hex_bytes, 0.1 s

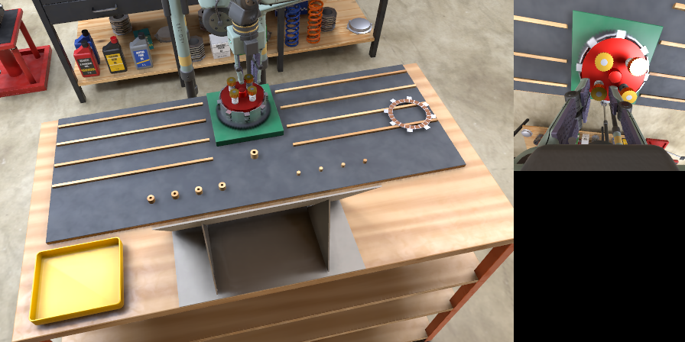R -46 784 937, 0 100 0, -94 0 -34, 30. Base. Camera 926, -2 79 61, 100 3 0

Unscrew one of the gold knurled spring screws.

8008008008057FEAD8BFE800800800
